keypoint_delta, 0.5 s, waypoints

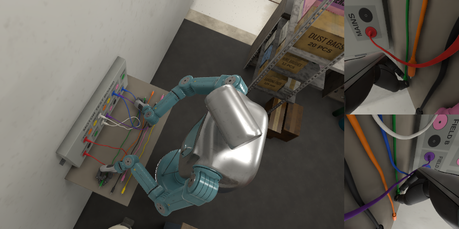R -2 1335 680, 27 62 74, -93 -2 36, 0, tips 14 37 125, 15 61 127, 6 44 74. L -205 1335 161, -31 62 -72, 93 3 -38, 1, tips 14 -36 125, 15 -60 127, 6 -44 74. Base. Camera 1346, 12 91 40, 99 -14 0

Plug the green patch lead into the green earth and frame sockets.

R511468498483499507490500501t501514496i503480495m500500495 L511462500487501505496502504t501488496i503514495m500500495
